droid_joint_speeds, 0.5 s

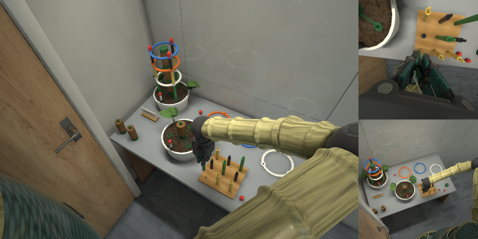R joints 99 35 49 112 -97 -54 91, 637 -131 186, 0 0 -100, -25 -97 -1, 11. Torso joints 805. Base. Camera 206 -347 1051, 52 38 -77, 49 -87 -10

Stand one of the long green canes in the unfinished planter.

[0.03, -0.30, 0.19, -0.19, 0.24, -0.13, 0.04, 1.00, 0.003, 0.000, 0.000, 0.000]
